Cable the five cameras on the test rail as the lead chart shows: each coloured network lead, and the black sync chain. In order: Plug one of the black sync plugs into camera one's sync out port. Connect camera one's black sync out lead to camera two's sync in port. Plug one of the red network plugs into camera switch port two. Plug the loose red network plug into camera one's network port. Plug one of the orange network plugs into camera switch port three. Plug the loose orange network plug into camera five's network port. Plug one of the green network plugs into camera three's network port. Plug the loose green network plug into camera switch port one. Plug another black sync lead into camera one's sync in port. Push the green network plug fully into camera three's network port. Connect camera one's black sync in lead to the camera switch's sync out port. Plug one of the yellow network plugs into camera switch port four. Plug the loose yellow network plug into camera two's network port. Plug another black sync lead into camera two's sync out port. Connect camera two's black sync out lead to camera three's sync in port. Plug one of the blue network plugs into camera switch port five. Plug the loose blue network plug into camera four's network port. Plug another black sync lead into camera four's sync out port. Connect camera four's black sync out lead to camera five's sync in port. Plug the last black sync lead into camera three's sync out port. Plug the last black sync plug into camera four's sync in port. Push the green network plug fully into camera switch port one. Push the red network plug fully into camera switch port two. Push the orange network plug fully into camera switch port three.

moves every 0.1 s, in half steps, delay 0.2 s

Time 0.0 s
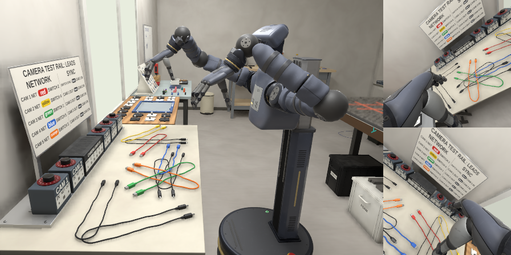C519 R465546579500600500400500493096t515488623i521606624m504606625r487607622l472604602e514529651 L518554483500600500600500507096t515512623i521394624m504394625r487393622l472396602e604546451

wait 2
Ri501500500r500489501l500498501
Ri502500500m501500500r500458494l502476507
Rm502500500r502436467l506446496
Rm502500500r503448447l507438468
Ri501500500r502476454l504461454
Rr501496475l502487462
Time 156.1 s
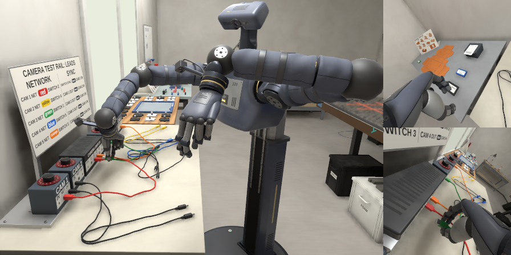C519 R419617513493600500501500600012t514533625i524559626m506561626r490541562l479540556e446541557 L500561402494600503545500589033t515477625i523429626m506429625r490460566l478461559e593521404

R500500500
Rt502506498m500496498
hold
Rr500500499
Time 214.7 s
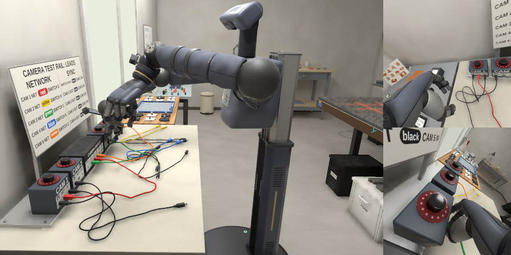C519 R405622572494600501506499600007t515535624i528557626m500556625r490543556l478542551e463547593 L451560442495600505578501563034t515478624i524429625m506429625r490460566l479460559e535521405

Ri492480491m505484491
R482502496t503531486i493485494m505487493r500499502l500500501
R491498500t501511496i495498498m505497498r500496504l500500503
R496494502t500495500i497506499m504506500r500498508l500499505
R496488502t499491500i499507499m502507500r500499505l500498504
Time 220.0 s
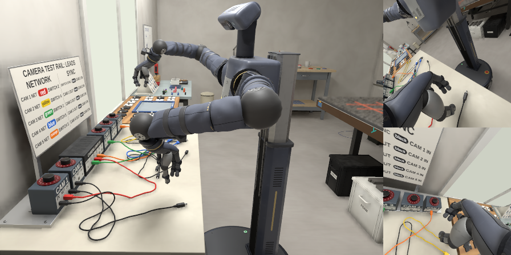C519 R436560621497600494414500551033t515523624i524571625m506571625r490540566l478539559e515521670 L486606450507600498467500406034t515478624i524429625m506429625r490460566l479460559e541538402

L518536504500440500500
L514538501500448500500
L509542500500464500500
L504546500501480502500
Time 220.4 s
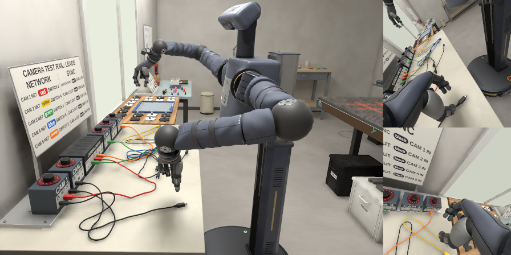C519 R436560621497600494414500551033t515523624i524571625m506571625r490540566l478539559e515521670 L491613451507600501514500401034t515478624i524429625m506429625r490460566l479460559e558543401

L500542500
L500530500
L499516498
hold
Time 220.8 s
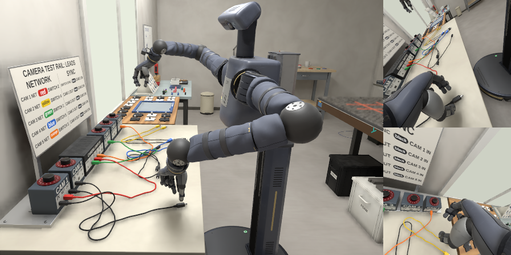C519 R436560621496600494414500551033t515523624i524571625m506571625r490540566l478539559e515521670 L492622451507600503532500405034t515478624i524429625m506429625r490460566l479460559e561544401

hold
hold
L500510504500496500500t500497500i500503500m500504500
L501524506500494500500t500496500i500504500m500505500
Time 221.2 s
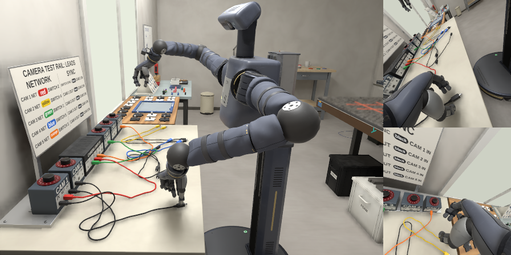C519 R436560621496600494414500551033t515523624i524571625m506571625r490540566l478539559e515521670 L492624451507600502532500405034t515478624i524429625m506429625r490460566l479460559e560544401

L502530504i500504500m500505500
L500528500t500496500i500504500m500503500
L500520500i500503500
L500512500t501494499i500503500m500504499r500500499l500500499
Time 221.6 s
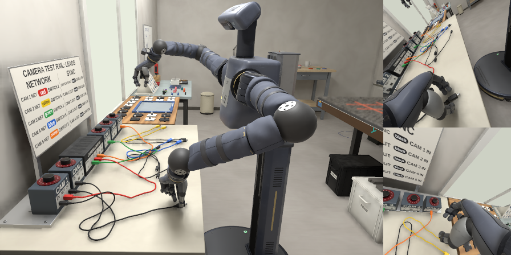C519 R436560621496600494414500551033t515523624i524571625m506571625r490540566l478539559e515521670 L492629452507600503534500406026t515474624i524432625m506434625r490460566l479460559e559544401

L500506500t500499500i500501500m500501500r500499500l500501500
Lt501494499i500503499m500503499r500500499
Lt501488497i499507498m500506498r500500497l500500498
Lt500501501i500500501m500498501r500500501l501500500
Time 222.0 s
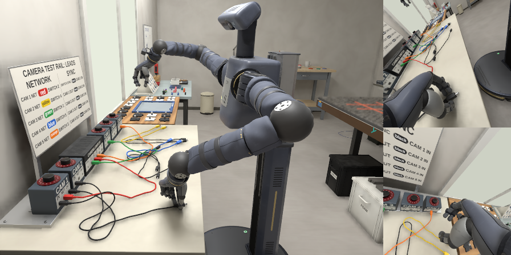C519 R436560622496600494414500551033t515523624i524571625m506571625r490540566l478539559e515521670 L492631452506600503534500406019t515470624i524435625m506437625r490460566l479461559e557544401

Lt499502501i500501501m500501501l500500501
Lt500499500m500500501r500500502l500500501
Lt502481493i499508497m500509497r500500498l500499498
Lt504467485i498516494m499515493r500500497
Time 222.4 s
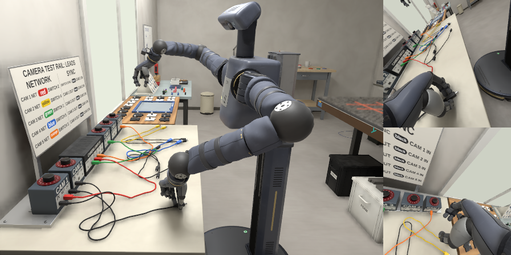C519 R436560621496600494414500551033t515523624i524571625m506571625r490540566l478539559e515521670 L492631452506600503534500406014t515467624i523438625m506439624r490460566l479461559e557544401

Lt504468484i497517493m499517492r500500497l501499497
Lr500500497l501499498
L500498500i497518493r500500497l501500498
L500478500r500500497l500500498
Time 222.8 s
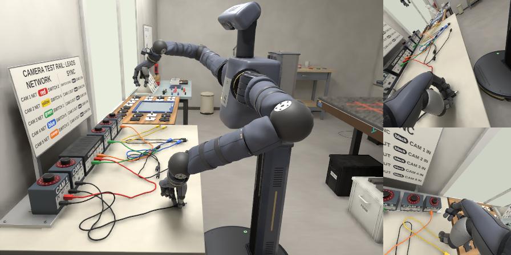C519 R436560621496600494414500551033t515523624i524571625m506571625r490540566l478539559e515521670 L492631452506600503534500406006t516462622i523440625m505441624r490460563l479460557e557544401

L500456500500502500500t503472486i499517493r500500497l500500498
L500438500498518501500t502473487i499516493m500514493l500500498
L499430503500536500500t502475489i498515494m500513494r500499497l500499498
L488430511499548498500t501477490i497513495m501512494l500499498
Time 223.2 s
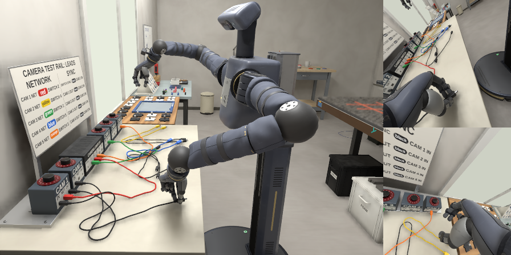C519 R436560621497600494414500551033t515523624i524571625m506571625r490540566l478539559e515521670 L492625452506600502533500405006t516462623i523440625m505442624r490460560l479460554e559544401

L475434518499554498500t501478490i497512495l500499498
L469440523499558498500t501479491m501511495r500499499
L467448527502558499500t500480491i499510496m499510495
L466454530502558499500t500483493i499508497m499509496r499499499
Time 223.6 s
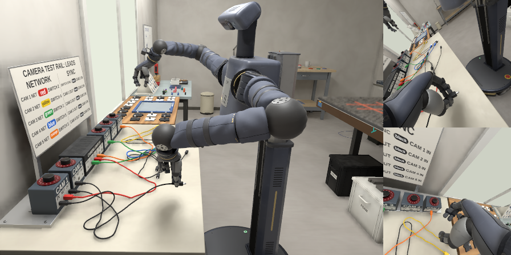C519 R436560621496600494414500551033t515523624i524571625m506571625r490540566l478539559e515521670 L489611454507600499497499400006t516462623i523441624m507441624r490459557l478459552e553542401

L464460531500560500500t499488496i499506498m499507497r499499499
L461468533500560500500
L459476533499560498500r500499499
L458482536499560498500
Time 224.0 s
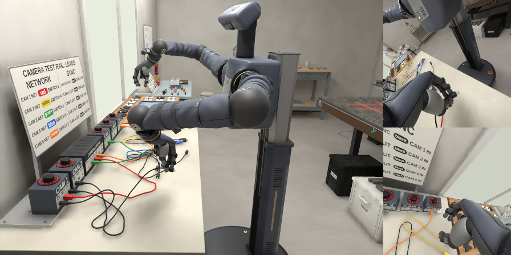C519 R436560621496600494414500551033t515523624i524571625m506571625r490540566l478539559e515521670 L481601460506600497454500411007t516463623i524441624m506441624r490458556l478459551e532537403

L458486536500560500500t500486495
L458488536500560500500t500484494i499508498m500509496e411476559
L457492534500562500500e418476562
L457492534500562500500e424482566
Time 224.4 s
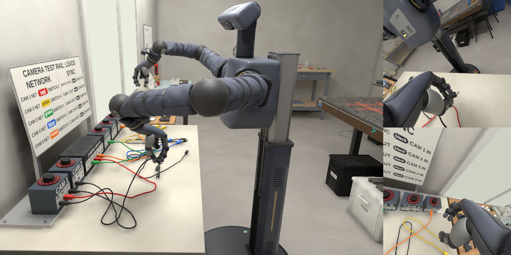C519 R436560621496600494414500551033t515523624i524571625m506571625r490540566l478539559e515521670 L472597468505600495420500440007t516463623i524441624m506441624r490457556l478459551e511533413

L460496535500560500500
L459498533499560503500t500485494i498507497
L457500534499562503500t500486495i498506498
L457500534500562500500m499508497e449492570
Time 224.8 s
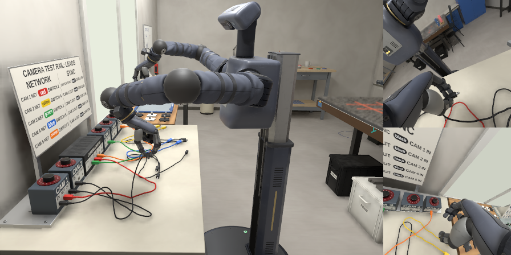C519 R436560621496600494414500551033t515523624i524571625m506571625r490540566l478539559e515521670 L463596475502600493402501482007t516463623i524441625m506441624r490457556l478459551e494529427

L458502536500560500500t500484494i499507498m499509496e455474577
L457502534500560500500t499486495i499506498m499508497e463470575
L457502534499560503500m500508496e469480569
L459506533501560502500t500486495i499507497e474482566
